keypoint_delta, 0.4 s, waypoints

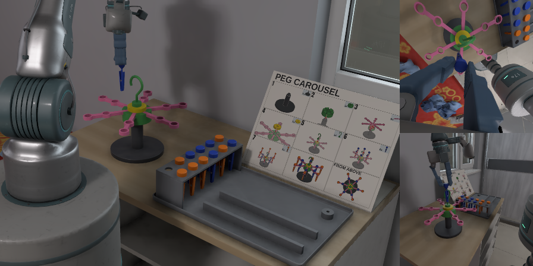R -214 533 1564, 3 98 -18, 16 -18 -97, 25. Base. Camera 835, 2 44 90, 100 -3 0

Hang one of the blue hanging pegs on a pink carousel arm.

R470546555499499497498501505 B500500500
